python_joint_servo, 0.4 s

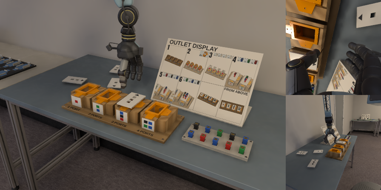R joints -13 70 -17 104 58 17 -75, 628 -21 108, -5 -2 -100, 91 40 -5, 85, tips 0 -55 176, 30 54 178, 0 53 178, -30 54 178. Torso joints 852. Camera -119 -792 577, 66 60 -46, 68 -74 1
arm.servo_j([-0.222, 1.226, -0.289, 1.822, 1.020, 0.298, -1.304])
arm.gripper.move(0.085)
arm.move_thumb(0.000, -0.055, 0.176)
arm.move_index(0.030, 0.054, 0.178)
arm.move_middle(0.000, 0.053, 0.178)
arm.move_ring(-0.030, 0.054, 0.178)
torso.move(0.852)

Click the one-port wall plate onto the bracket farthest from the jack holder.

arm.servo_j([-0.418, 1.304, -0.409, 1.722, 1.206, 0.435, -0.671])
torso.move(0.851)
